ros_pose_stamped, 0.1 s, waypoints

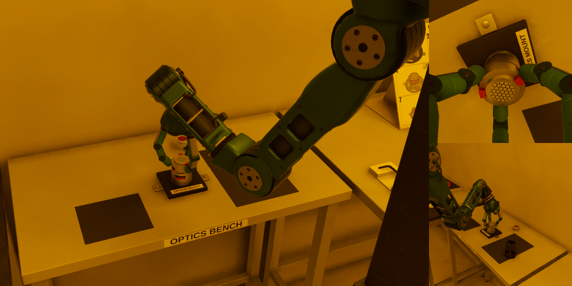R 495 89 917, 0 0 -100, -50 86 0, 43, tips 0 -28 152, 27 16 152, -27 15 152. Camera -366 560 1601, 70 -46 -54, -53 -85 4
pose: {position: {x: 0.4951, y: 0.0894, z: 0.9169}, orientation: {x: -0.261, y: 0.965, z: 0.001, w: 0.001}}
gripper: {position: 0.0434}
thumb: {thumb_x: 0.0000, thumb_y: -0.0279, thumb_z: 0.1523}
index: {index_x: 0.0270, index_y: 0.0156, index_z: 0.1522}
middle: {middle_x: -0.0267, middle_y: 0.0154, middle_z: 0.1524}

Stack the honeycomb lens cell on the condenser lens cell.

pose: {position: {x: 0.4951, y: 0.0893, z: 0.9166}, orientation: {x: -0.256, y: 0.967, z: 0.002, w: 0.001}}
gripper: {position: 0.0295}
thumb: {thumb_x: 0.0000, thumb_y: -0.0270, thumb_z: 0.1523}
index: {index_x: 0.0260, index_y: 0.0156, index_z: 0.1522}
middle: {middle_x: -0.0257, middle_y: 0.0154, middle_z: 0.1524}
